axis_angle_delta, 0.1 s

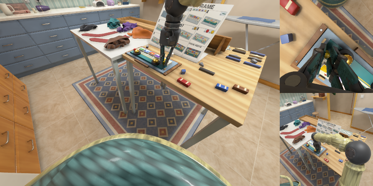R 607 86 873, 0 0 -100, 2 100 0, 13. Base. Camera 110 30 1134, 62 25 -74, 38 -92 0

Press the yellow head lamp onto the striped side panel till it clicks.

position: -0.1 -0.1 0.0; gripper: 0.0
